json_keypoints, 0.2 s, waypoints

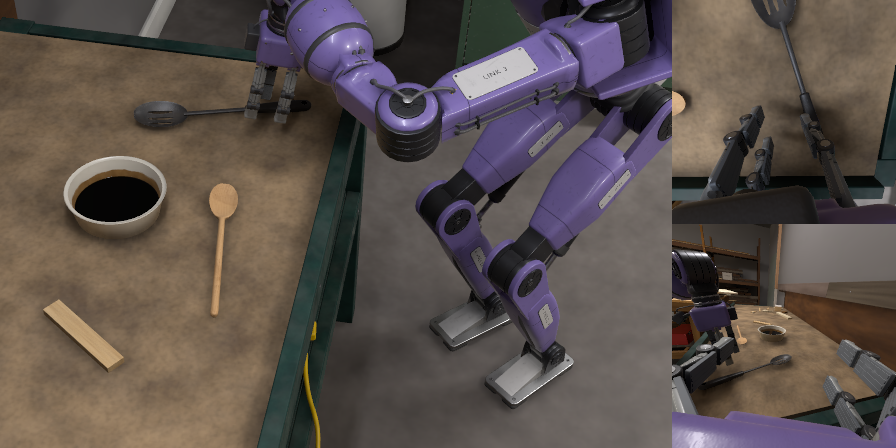R 412 -487 207, 87 48 -7, 47 -87 -12, 128. L 499 -238 65, 15 -13 -98, -54 -84 3, 50. Camera 1373 1111 1307, -44 -57 -69, -81 59 3
{"right": {"points": [306.9, -545.1, 215.6, 376.9, -422.7, 215.7, 446.7, -552.0, 198.6]}, "left": {"points": [481.8, -222.3, 182.6, 480.5, -266.8, 65.9, 518.5, -208.4, 64.0]}}

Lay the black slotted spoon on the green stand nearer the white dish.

{"right": {"points": [306.7, -545.3, 215.5, 376.7, -422.9, 215.7, 446.5, -552.3, 198.6]}, "left": {"points": [467.4, -253.3, 173.2, 460.3, -291.4, 54.4, 495.6, -231.4, 53.4]}}
